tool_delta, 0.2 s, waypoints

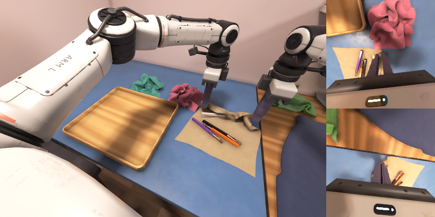R 332 351 337, 0 100 0, -42 0 -91, 2. L 174 357 429, 0 100 0, 42 0 91, 13. Base. Head 32 42. Camera 398, 0 67 74, 100 0 0

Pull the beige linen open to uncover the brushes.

R508498498500500500501 L500500499500500500496 B500500500 E501500
